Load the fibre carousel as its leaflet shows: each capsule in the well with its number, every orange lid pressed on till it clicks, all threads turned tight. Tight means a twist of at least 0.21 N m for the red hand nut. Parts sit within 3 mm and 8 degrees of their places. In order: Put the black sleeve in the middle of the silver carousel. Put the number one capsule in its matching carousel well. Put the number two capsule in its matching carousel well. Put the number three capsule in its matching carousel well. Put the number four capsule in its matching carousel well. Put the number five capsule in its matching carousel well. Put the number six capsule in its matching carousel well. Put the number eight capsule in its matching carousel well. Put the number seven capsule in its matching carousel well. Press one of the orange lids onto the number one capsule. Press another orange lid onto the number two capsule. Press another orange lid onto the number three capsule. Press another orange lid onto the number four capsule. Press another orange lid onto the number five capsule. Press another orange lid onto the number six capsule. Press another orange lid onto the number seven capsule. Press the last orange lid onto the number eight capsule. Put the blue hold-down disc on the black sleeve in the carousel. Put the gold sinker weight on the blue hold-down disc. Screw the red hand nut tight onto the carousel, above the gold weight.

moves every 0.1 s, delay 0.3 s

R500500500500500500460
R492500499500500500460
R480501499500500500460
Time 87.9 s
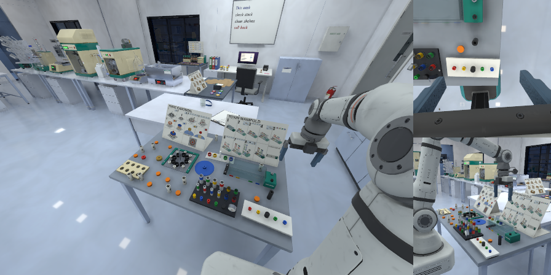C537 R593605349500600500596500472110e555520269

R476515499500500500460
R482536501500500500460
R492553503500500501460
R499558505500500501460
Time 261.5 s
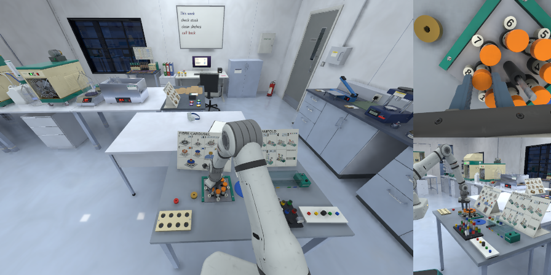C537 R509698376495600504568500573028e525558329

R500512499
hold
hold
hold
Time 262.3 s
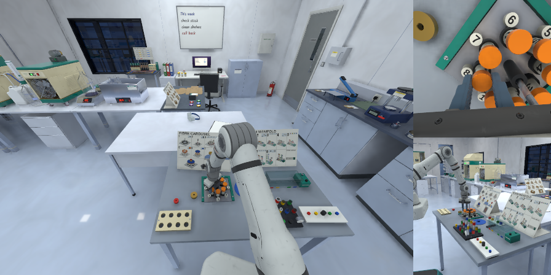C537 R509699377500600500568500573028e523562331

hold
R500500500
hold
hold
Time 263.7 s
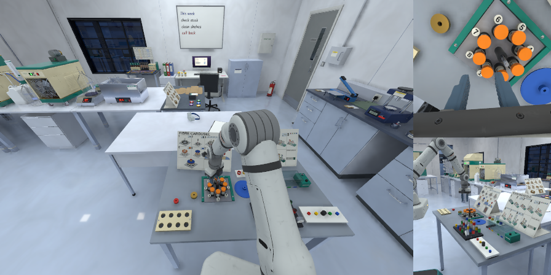C537 R512671377500600500568500573037e528544316

R544536508
R545537509
R545536508
R545536508
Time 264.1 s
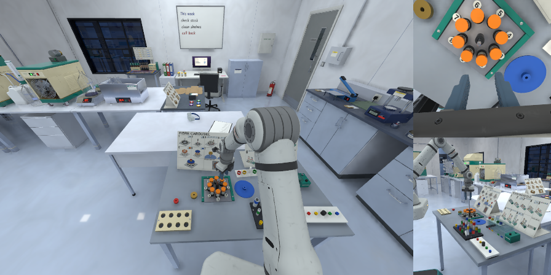C537 R528669380500600500568501574037e537543317

R544537508
R543537508
R538536507
R532534505
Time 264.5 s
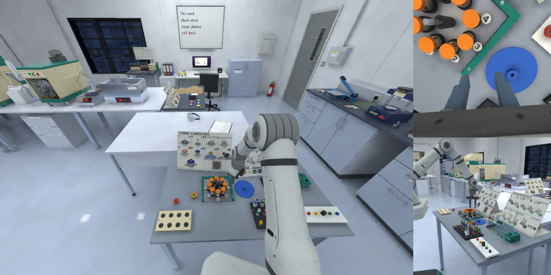C537 R546684383500600499568501574037e546553327

R522528503
R513521502
R505512501
hold
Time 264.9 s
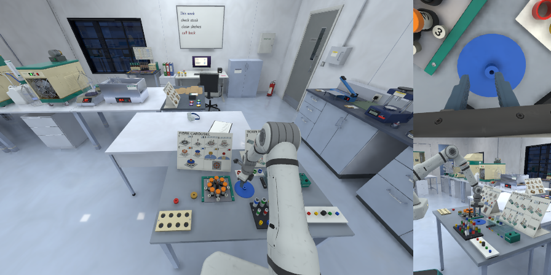C537 R560698386500600499568501574037e556564335

hold
hold
hold
R499503501
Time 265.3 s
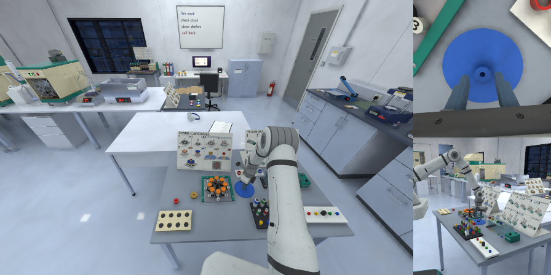C537 R565705387500600499568501574037e559569337

R499506502
R499509502
R500509501
R500510499
R500509499
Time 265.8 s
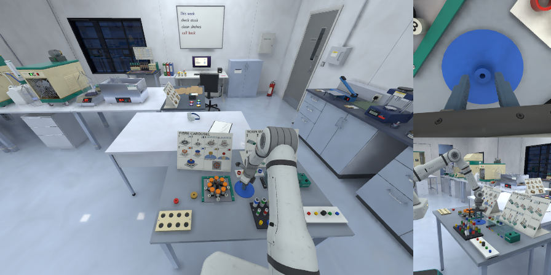C537 R565706387500600500568500574037e558570338

R500505500
hold
R500500500
R500500500500500500481
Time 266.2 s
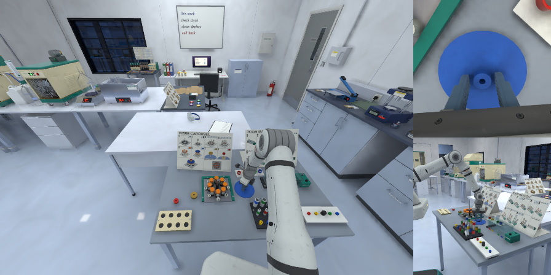C537 R565710387500600499568500574037e559573339

hold
hold
hold
hold
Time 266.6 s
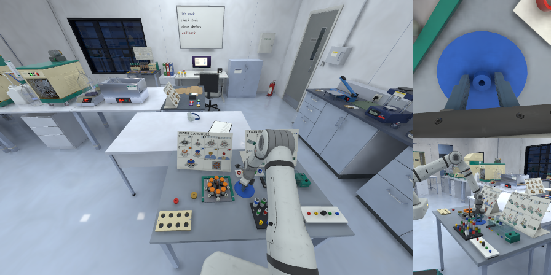C537 R565711387500600500568500574037e559573340

hold
R500500499501500500491
hold
R500500500500500500500
hold
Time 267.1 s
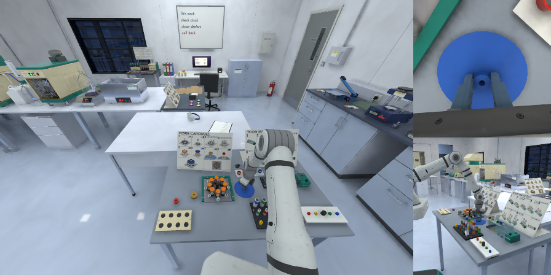C537 R565711387500600500568500574025e559573340

hold
hold
R499487500
R498472500
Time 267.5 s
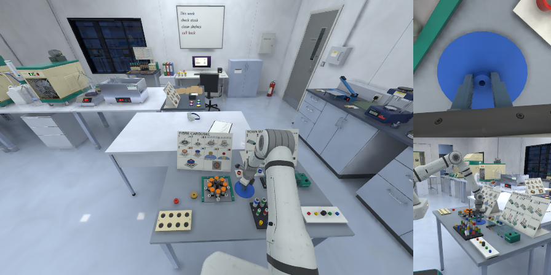C537 R565711387500600500568500574025e559573340

R494458500
R488452499
R479452499
R472455499
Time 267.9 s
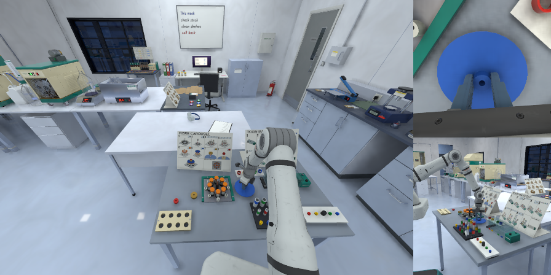C537 R565708387500600500568500574025e558569337

R465461499
R459466499
R454473498
R452477498
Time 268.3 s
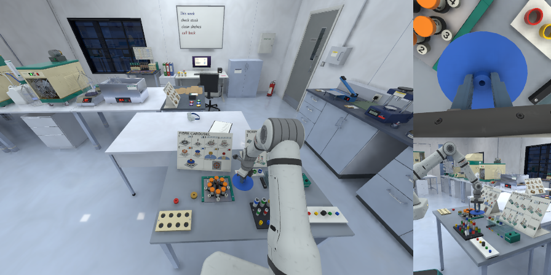C537 R557687387500600500568500574025e552556329

R450483498
R450488499
R454499498
R461509499
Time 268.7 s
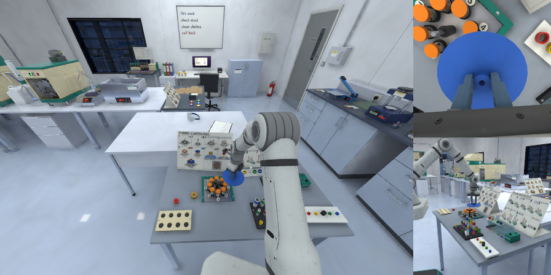C537 R539675386500600500568500574025e542549323

R475517499
R488517500
R497511499
hold
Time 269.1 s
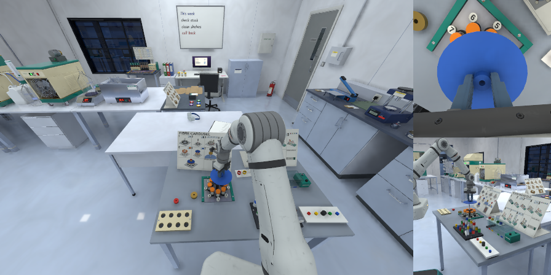C537 R522673386500600500568500574025e533549323

R500500500
hold
hold
R501502500
